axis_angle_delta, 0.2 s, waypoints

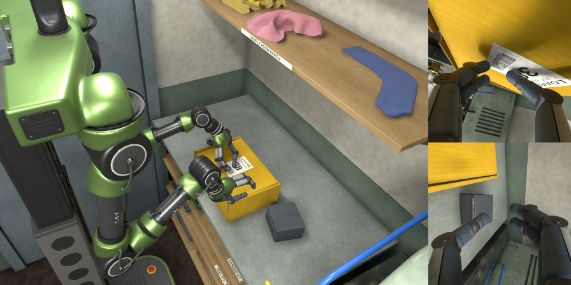R 476 -173 1079, 88 2 -47, 47 2 88, 29, tips 0 -24 145, 12 23 146, -12 22 146. L 525 25 992, 1 -70 -72, 94 25 -23, 23, tips 0 18 145, 12 -22 147, -12 -22 147. Base. Camera 17 -794 1975, 35 66 -67, 90 -44 2

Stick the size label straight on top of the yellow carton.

right position: 0.1 0.0 -0.1; rotation: -0.09 0.45 0.89 0.4; gripper: 6.9; thumb: 0.0 -2.0 0.0; index: 0.0 2.1 0.0; middle: 0.0 2.1 0.0
left position: 0.0 0.3 1.5; rotation: 0.47 0.73 0.50 1.0; gripper: 5.2; thumb: 0.0 2.4 0.1; index: 0.0 -0.6 0.0; middle: 0.0 -0.6 0.0
base: 0.0 0.0 0.0
